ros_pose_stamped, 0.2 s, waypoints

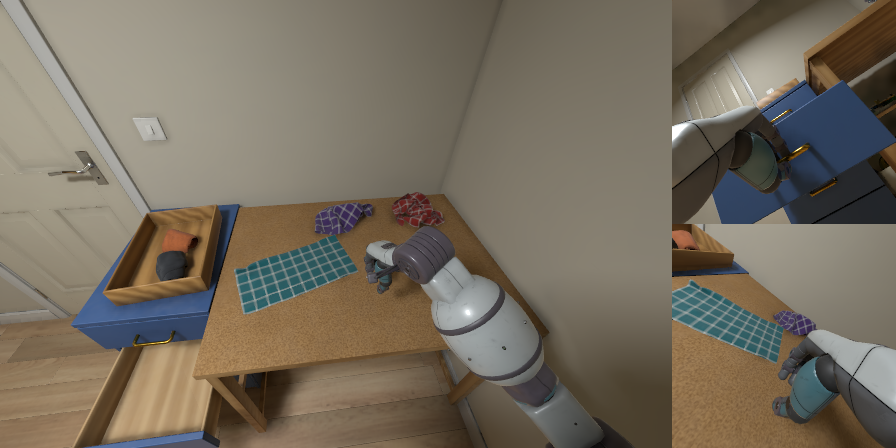R 573 -164 932, 0 0 -100, 99 16 0, 31, tips 21 33 153, 30 84 155, 6 84 154. L 288 525 548, 81 1 -58, -58 1 -81, 5, tips 23 -51 149, 30 -76 154, 6 -77 154. Base. Head -6 41. Camera 167 -9 1506, 75 -8 -66, -10 -99 0
right_pose: {position: {x: 0.5732, y: -0.1642, z: 0.9316}, orientation: {x: 0.649, y: 0.761, z: -0.003, w: 0.000}}
right_gripper: {position: 0.0313}
right_thumb: {thumb_x: 0.0210, thumb_y: 0.0325, thumb_z: 0.1534}
right_index: {index_x: 0.0298, index_y: 0.0841, index_z: 0.1546}
right_middle: {middle_x: 0.0056, middle_y: 0.0843, middle_z: 0.1544}
left_pose: {position: {x: 0.2876, y: 0.5250, z: 0.5476}, orientation: {x: -0.628, y: 0.631, z: -0.319, w: 0.325}}
left_gripper: {position: 0.0051}
left_thumb: {thumb_x: 0.0225, thumb_y: -0.0510, thumb_z: 0.1493}
left_index: {index_x: 0.0296, index_y: -0.0765, index_z: 0.1539}
left_middle: {middle_x: 0.0056, middle_y: -0.0765, middle_z: 0.1538}
base: {forward: 0.0000, left: 0.0000, turn_left: 0.000}
head: {pan: -0.101, tilt: 0.720}

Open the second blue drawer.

right_pose: {position: {x: 0.5730, y: -0.1638, z: 0.9318}, orientation: {x: 0.649, y: 0.761, z: -0.003, w: 0.000}}
right_gripper: {position: 0.0314}
right_thumb: {thumb_x: 0.0212, thumb_y: 0.0332, thumb_z: 0.1535}
right_index: {index_x: 0.0297, index_y: 0.0842, index_z: 0.1546}
right_middle: {middle_x: 0.0055, middle_y: 0.0845, middle_z: 0.1545}
left_pose: {position: {x: 0.2766, y: 0.5251, z: 0.5466}, orientation: {x: -0.628, y: 0.631, z: -0.319, w: 0.324}}
left_gripper: {position: 0.0000}
left_thumb: {thumb_x: 0.0235, thumb_y: -0.0617, thumb_z: 0.1450}
left_index: {index_x: 0.0291, index_y: -0.0617, index_z: 0.1486}
left_middle: {middle_x: 0.0060, middle_y: -0.0693, middle_z: 0.1508}
base: {forward: 0.0000, left: -0.0001, turn_left: 0.000}
